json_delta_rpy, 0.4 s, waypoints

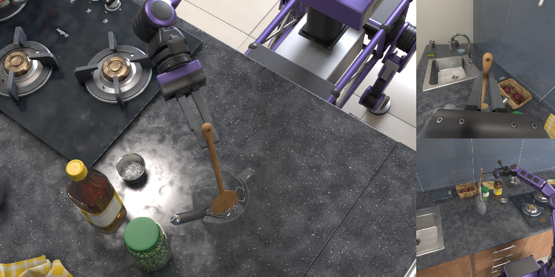R 736 209 1254, 47 84 -26, 87 -49 1, 11. Camera 1082 600 2243, -31 -35 -88, -61 79 -10

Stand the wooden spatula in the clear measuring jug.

{"arm": {"position": {"x": 16.1, "y": 22.2, "z": -79.7}, "rotation": {"roll": -6.9, "pitch": 4.0, "yaw": -0.2}, "grip": 0.10}}
